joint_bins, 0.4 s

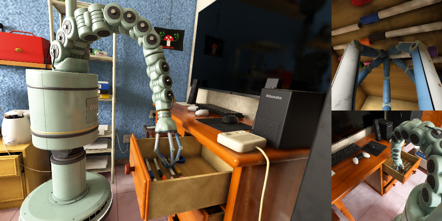R joints 27 24 -19 22 -40 5 11, 535 -175 31, 18 -32 -93, 79 61 -5, 11, tips 0 -10 189, 14 -5 191, 10 14 191, -4 6 189, -10 -3 189. Torso joints 47. Camera 509 -774 383, -1 98 -20, 100 3 8

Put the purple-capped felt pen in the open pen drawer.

136 130 122 126 126 129 133 0 128 127 128 131 127 129 130 130 129 127 130 129 125 127 129 128
